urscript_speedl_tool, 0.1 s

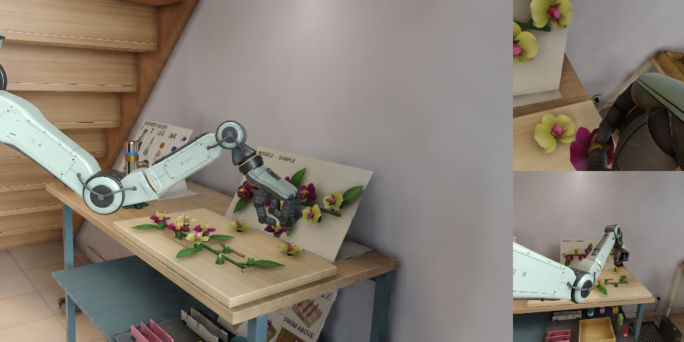R 72 374 1173, 1 100 0, 96 -1 -27, 1, tips 22 41 129, 25 67 131, 8 54 76, -13 52 67. Camera 481, 1 19 98, 100 -5 0

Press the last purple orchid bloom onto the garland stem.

speedl(in_tool([-0.015, -0.220, -0.004, 0.00, 0.00, 0.00]), a=5)
rq_move(254)
set_thumb([0.000, 0.000, 0.000])
set_index([0.000, 0.000, 0.000])
set_middle([0.000, 0.000, 0.000])
set_ring([0.000, 0.000, 0.000])
